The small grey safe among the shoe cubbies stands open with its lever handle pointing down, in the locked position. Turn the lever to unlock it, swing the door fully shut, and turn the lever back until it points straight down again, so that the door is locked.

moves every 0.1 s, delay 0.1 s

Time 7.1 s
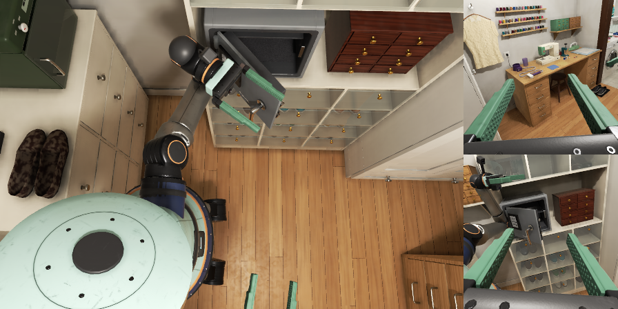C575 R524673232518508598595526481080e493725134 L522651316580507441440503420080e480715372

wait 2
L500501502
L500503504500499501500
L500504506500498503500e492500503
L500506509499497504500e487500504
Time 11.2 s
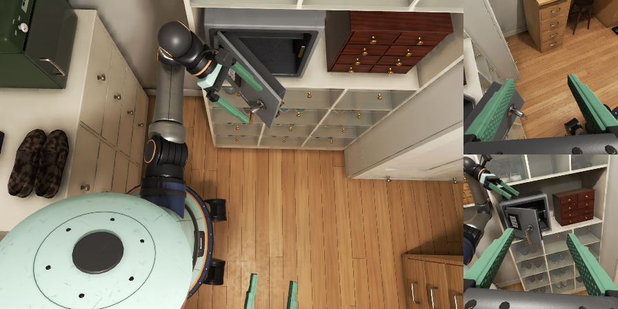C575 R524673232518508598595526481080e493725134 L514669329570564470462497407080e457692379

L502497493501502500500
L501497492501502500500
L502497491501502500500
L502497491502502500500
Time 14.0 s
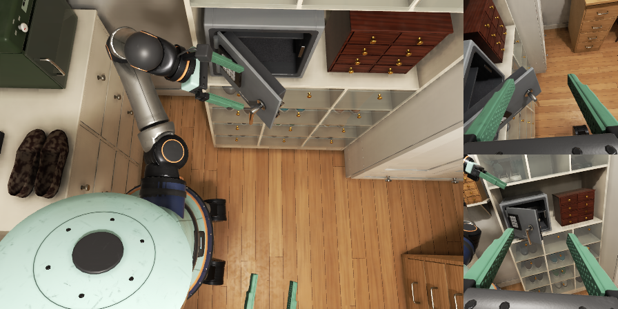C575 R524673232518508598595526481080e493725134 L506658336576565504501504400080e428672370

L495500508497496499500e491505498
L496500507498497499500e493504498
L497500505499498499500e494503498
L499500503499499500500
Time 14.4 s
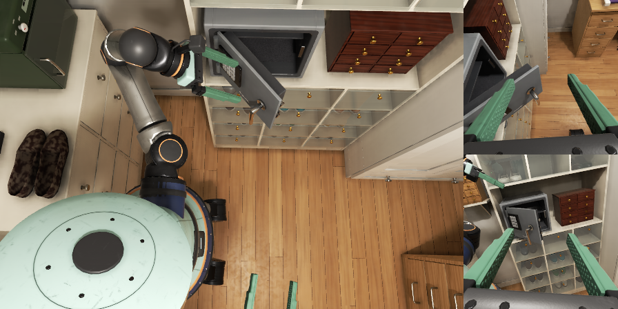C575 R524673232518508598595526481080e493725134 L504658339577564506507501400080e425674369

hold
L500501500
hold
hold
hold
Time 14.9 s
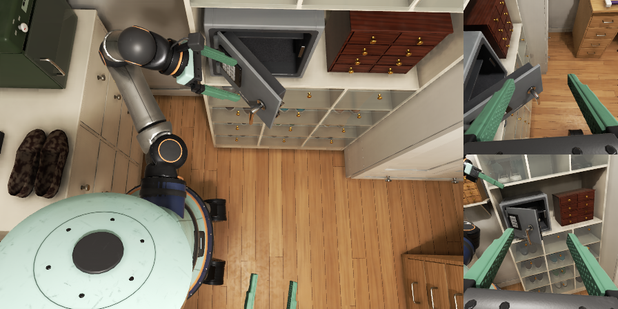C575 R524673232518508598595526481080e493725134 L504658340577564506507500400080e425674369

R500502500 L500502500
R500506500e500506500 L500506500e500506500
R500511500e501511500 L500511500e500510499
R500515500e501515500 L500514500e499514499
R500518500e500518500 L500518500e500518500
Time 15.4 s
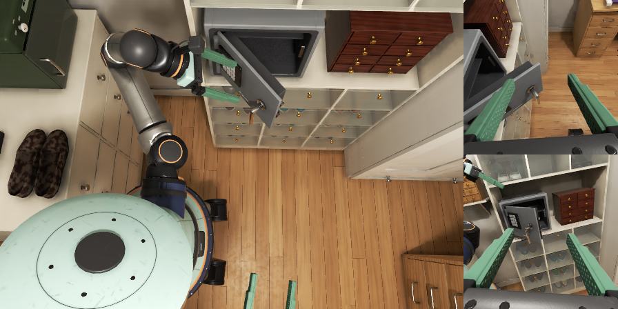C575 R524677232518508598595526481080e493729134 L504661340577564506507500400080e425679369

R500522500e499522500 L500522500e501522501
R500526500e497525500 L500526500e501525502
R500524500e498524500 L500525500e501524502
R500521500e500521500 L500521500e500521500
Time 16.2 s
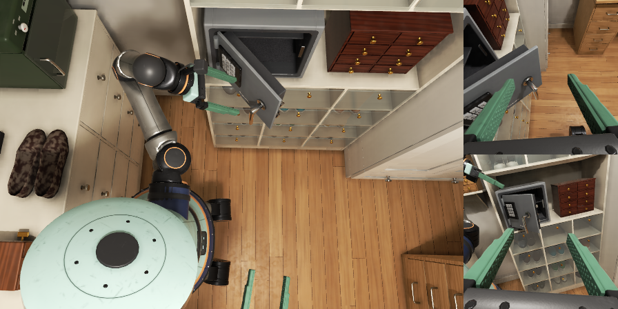C575 R524696232518507598595526481080e492749134 L504681340577564506507500400080e425698369

R500520500e500520500 L500520500e500520500
R500520500e500519500 L500519500e500519500
R500519500e501519500 L500519500e500519500
R500519500e500520500 L500520500e500520500
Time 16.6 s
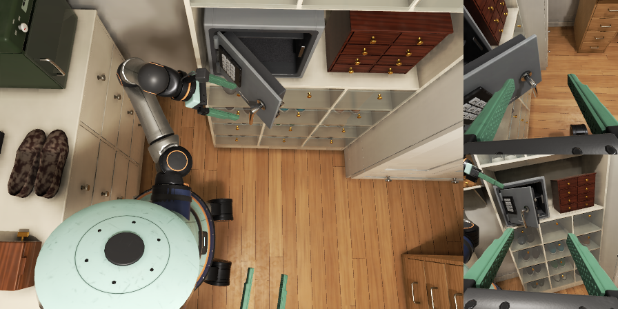C575 R524705232518508598595526481080e492757134 L504690340577564506507500400080e425707369

R500520500e500520500 L500520500e500520500
R500521500e500520500 L500520500e500520500
R500521500e500521500 L500521500e500521500
R500520500e501520500 L500520500e500520500
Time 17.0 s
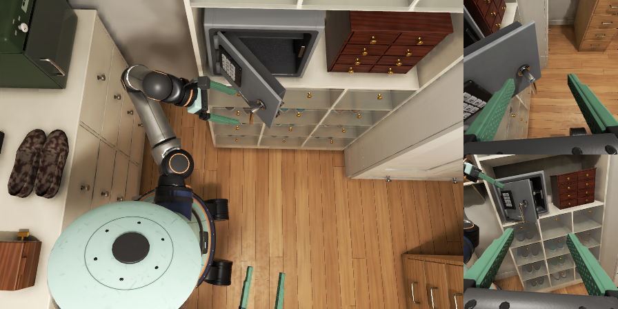C575 R524714232518508598595526481080e492767134 L504699340577564506507500400080e425716369

R500520500e500520500 L500520500e500520500
R500521500e500520500 L500521500e500520500
R500520500e501520500 L500520500e499520500
R500520500e500520500 L500520500e500520500
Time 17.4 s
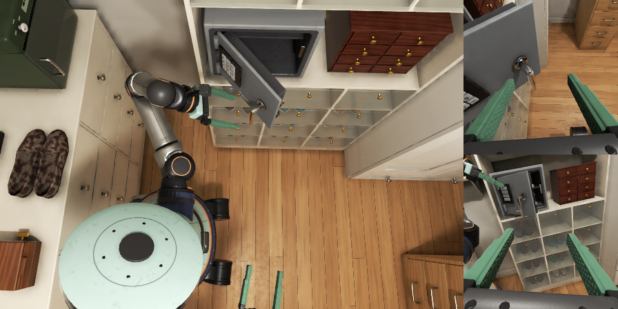C575 R524723232518508598595526481080e492776134 L504708340577564506507500400080e425725369

R500520500e500520500 L500520500e500520500
R500519500e501519500 L500519500e500519500
R500520500e501520500 L500520500e500520499
R500519500e502520500 L500519500e499519499
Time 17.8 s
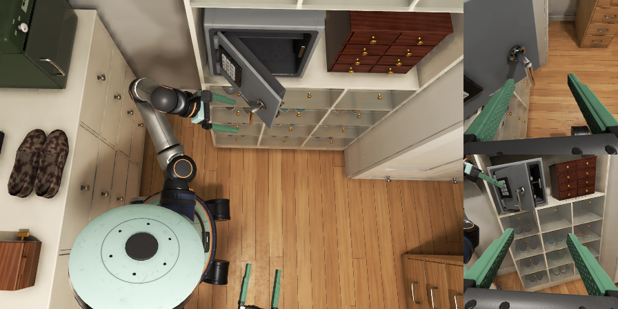C575 R524732232518508598595526481080e492785134 L504717340577564506507500400080e425734369

R500514500e504516500 L500514500e498515497
R500510500e503511500 L500510500e499510498
R500506500e500506500 L500506500
hold
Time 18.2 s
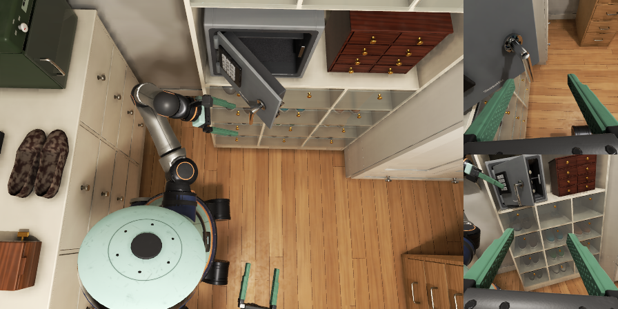C575 R524738232518508598595526481080e494790134 L504722340577564506507500400080e425739368

hold
hold
L506509504500496500464
L513518508500491501500
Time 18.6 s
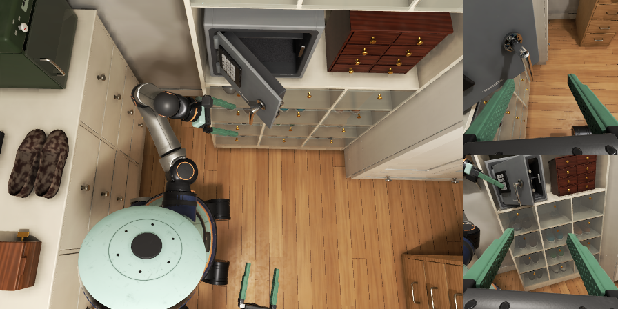C575 R524738232518508598595526481080e493790134 L504723340577564506508500400080e425739369

L518524510500489501500
L520526511500487501500
L521527512500486501500
L521527512500487501500
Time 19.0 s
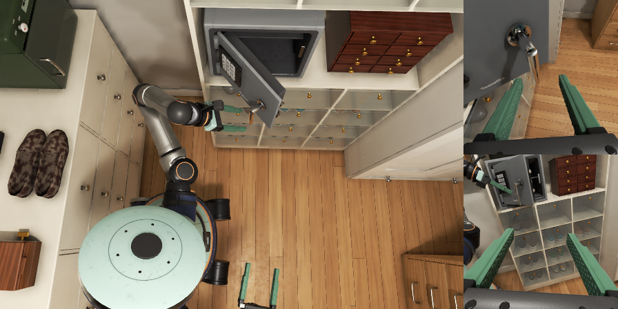C575 R524738232518508598595526481080e493790134 L512734344574565520526500403045e425739369

L518522509500492501500
L515517507500497500490
L511512504
L507507502
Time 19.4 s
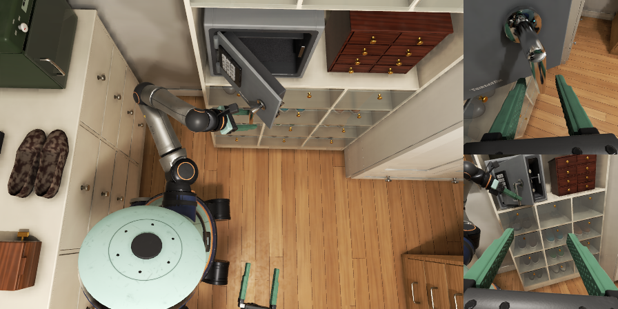C575 R524738232518508598595526481080e493790134 L520743348571565527535500406036e428739370

L503503501
hold
L500500500
L500500500500500500466
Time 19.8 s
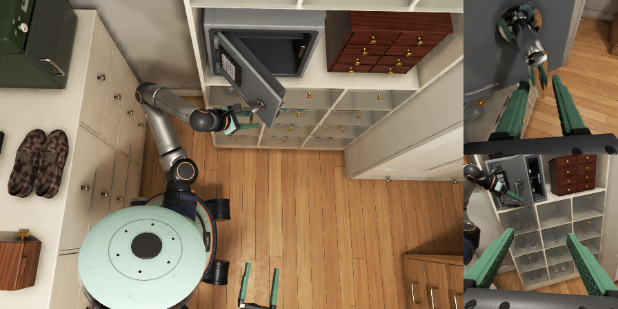C575 R524738232518508598595526481080e493790134 L521744348571565527535500406034e428739370

hold
hold
hold
hold
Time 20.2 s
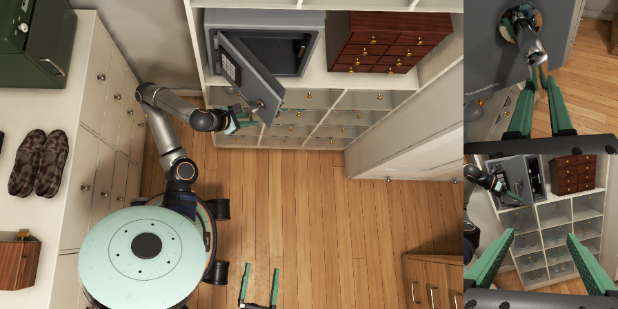C575 R524738232518508598595526481080e493790134 L521744349571565527535501406017e428739370

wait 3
L495500506503500503500
L491499512508500506500
L486498518513499509500
L484496521516499510500
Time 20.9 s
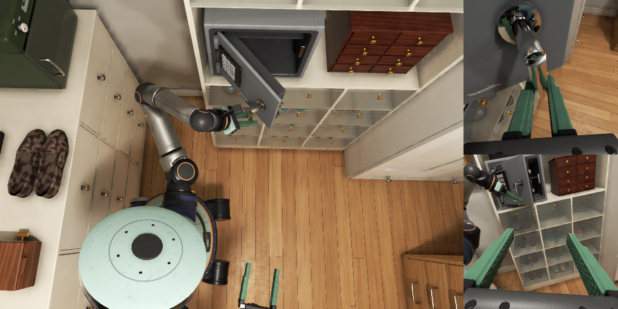C575 R524738232518507598595527481080e493790134 L520744350568567530533509406016e427736369

L485493522517499510500
L486491522517498509500
L487490521516498508500
L487488520516499508500
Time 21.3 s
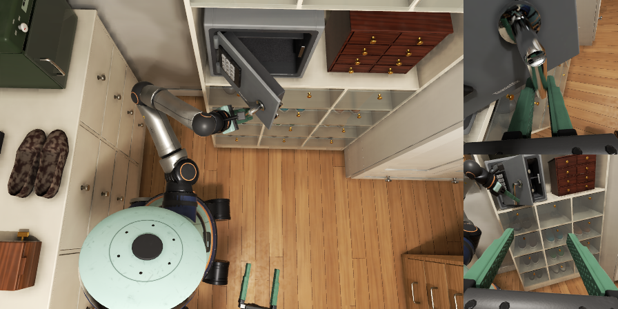C575 R524738232518507598595527481080e493790134 L515743355556569546528537411016e427728365

L488486519516499508500
L488484519516499507500
L489483518516500507500
L489481516516500507500
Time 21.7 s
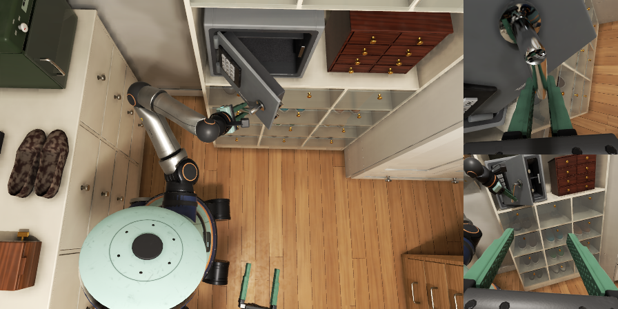C575 R524738232518507598595527481080e493790134 L512740359546564561519560422016e427721360

L490480515516500507500
L491478514516500507500
L492477513515501507500
L492476511515501507500
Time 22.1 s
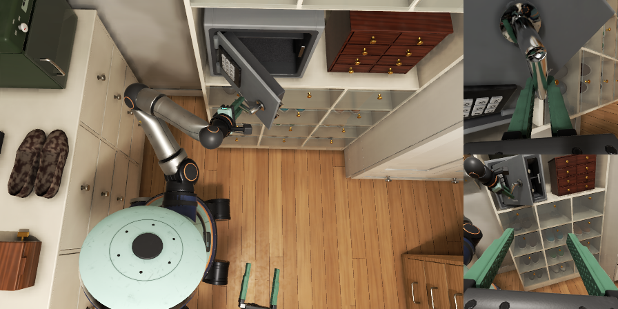C575 R524738232518508598595527481080e493790134 L510736363538556574505579438016e427715356

L493475510515501507500
L494474509516501507500
L495473507516501507500e503496498
L496473506515501507500e506498501
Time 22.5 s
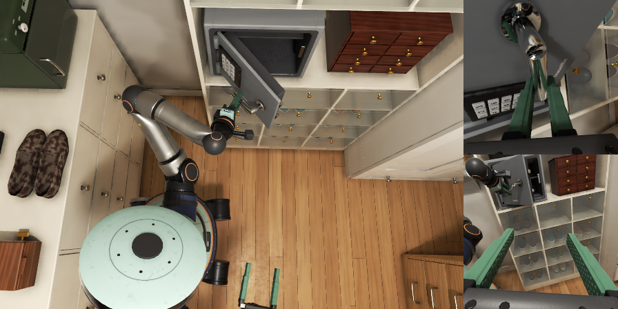C575 R524738232518508598595526481080e493790134 L508730365531543585489590458016e429710352

L498474505513501506500e504495497
L501476505511499505500
L507480508506495500500
L513485511502491496500e524488497
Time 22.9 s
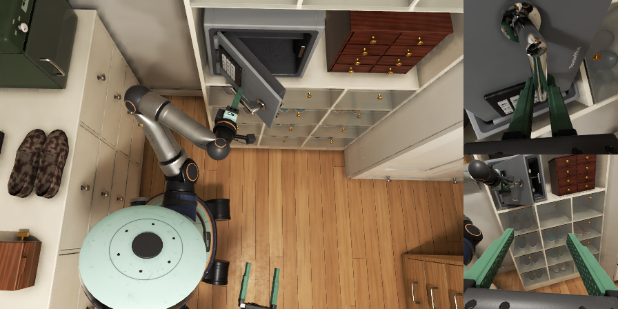C575 R524738232518508598595526481080e493790134 L509726367526532591476594474017e433705350

L517484514500487495500e535491503
L519488518499485494500e537491500
L519490521500484493500e533491496
L516490522500484493500e531492494
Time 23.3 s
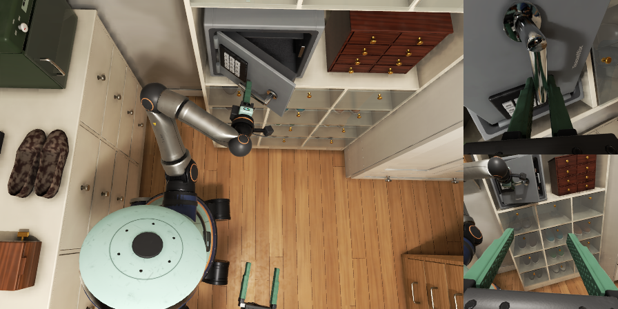C575 R524738232518508598595526481080e493790134 L517725374508531595484594470017e450701349

L514490523499485494500e528495495
L512491525499485494500e526497496
L509491523500487493500e522499497
L505491519501489494500e516501499
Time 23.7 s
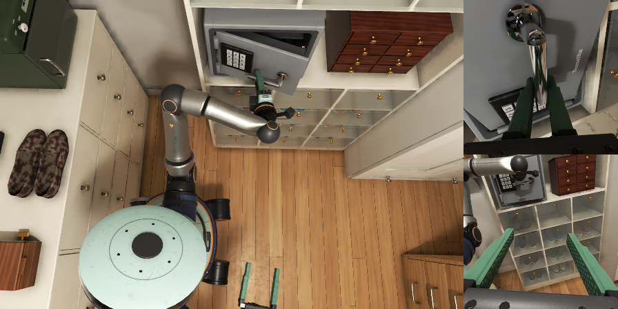C575 R524738232518508598595526481080e493790134 L523726384487532594494594467017e463699347

L503491514501492494500e511501499
L501491511501494495500e506501500
L500491507500496495500e503501500
L499492506500497495500e501501500
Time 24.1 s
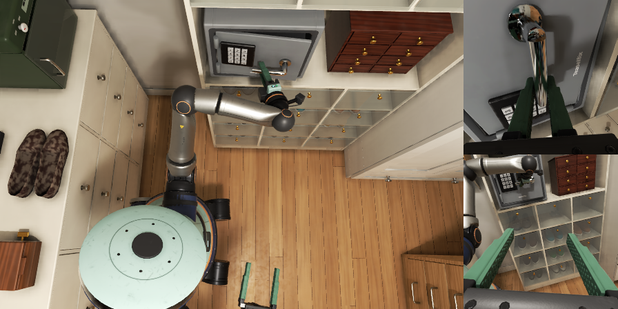C575 R524738232518508598595526481080e493790134 L525726390477532592500595467017e469700347

L499491504501498496500
L498491503501498496500
L498491503501498496500
L498491503501497496500
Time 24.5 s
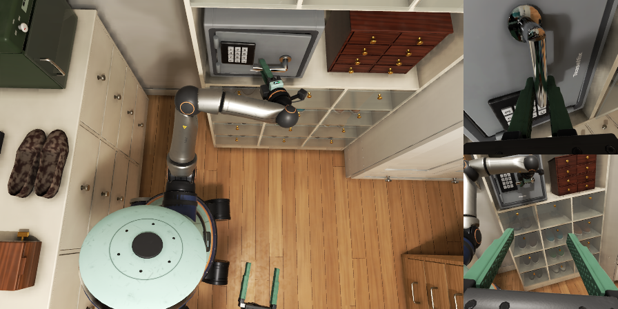C575 R524738232518508598595526481080e493790134 L526726392474532591501595467016e470700347

hold
hold
hold
L498492500
L498492501500498496500
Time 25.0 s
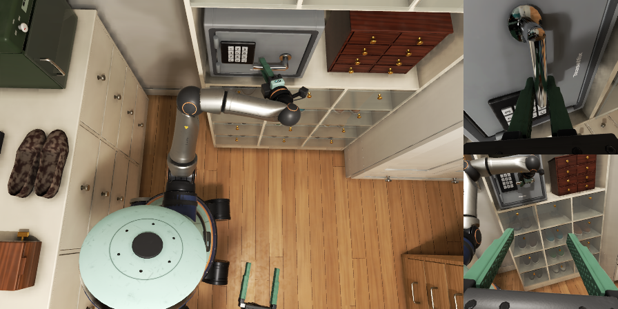C575 R524738232518508598595526481080e493790134 L526726393472532591502595468016e471700347

L498492502
L498492502501498496500
hold
hold
L499499502501498490500
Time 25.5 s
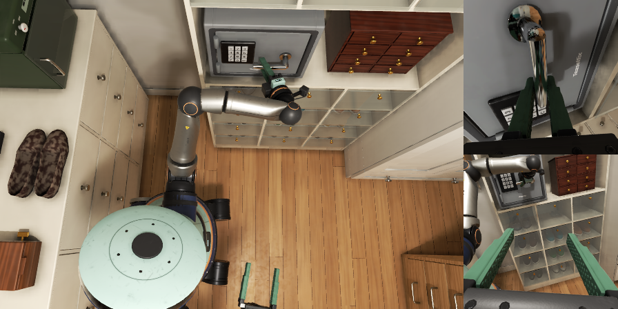C575 R524738232518508598595526481080e493790134 L526726393471532590502594467016e472700346

L501507502502498484500
L504516502501498480500
L506522502500498478500
L509522502500498478500
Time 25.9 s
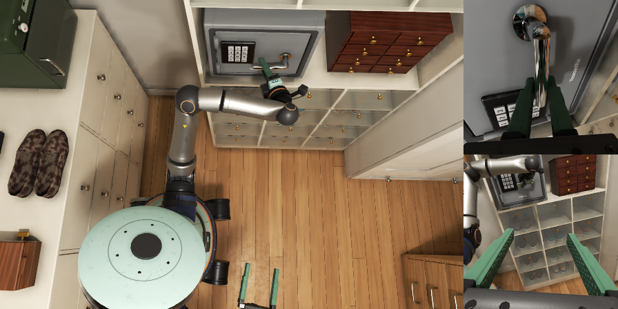C575 R524738232518507598595526481080e493790134 L526728393477535591521593469018e469702350

L510520503499499479500
L512517503499499480500
L514517503499499479500
L516515503499500479500
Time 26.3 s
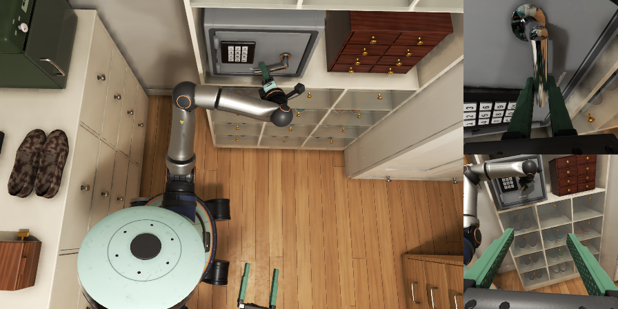C575 R524738232518507598595526481080e493790134 L529734393486540591547583471017e467705354

L517514503499500479500
L519512504500500478500
L520510504500500478500
L521508505500501478500
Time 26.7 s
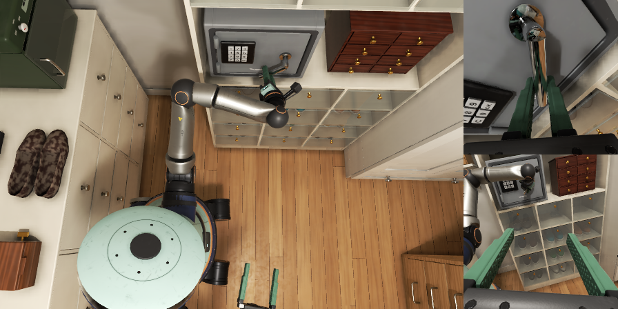C575 R524738232518507598595526481080e493790134 L533739393498542591570566471016e465709358

L522506505500501478500
L522505505501501479500
L523503506501501479500e502513511
L524501506501501479500e503513511
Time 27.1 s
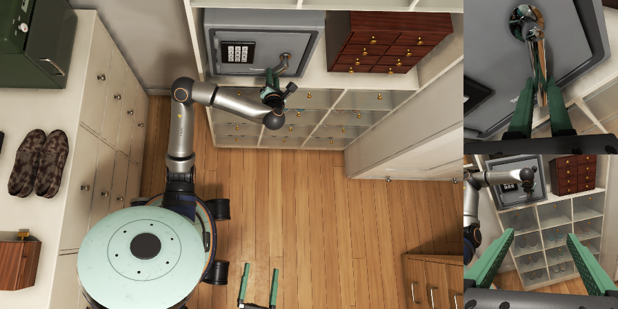C575 R524738232518507598595526481080e493790134 L538742393509541591586543472016e465713362

L524499507501502479500e503510508
L523497507502502481500e502508506
L521495507502502483500e503506504
L520494508502501486500
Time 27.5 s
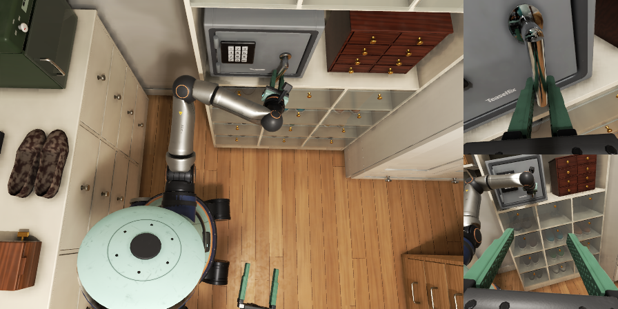C575 R524738232518507598595526481080e493790134 L543743392520538590594517472016e465717365

L517494508502501489500
L515493508503502492500
L513493508503502495500
L512493508503501496500
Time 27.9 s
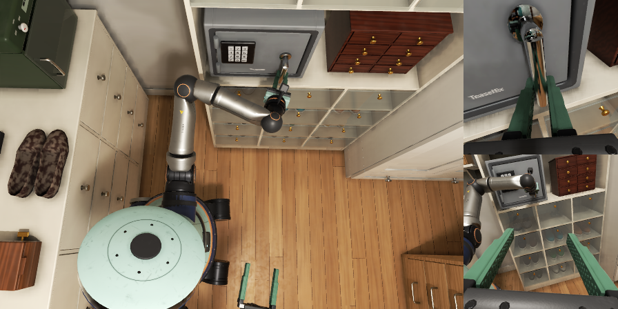C575 R524738232518507598595526481080e493790134 L546743392525534590596503472016e465718365

L512493508502501496500
L512493508502502496500
L513493508502502495500
hold
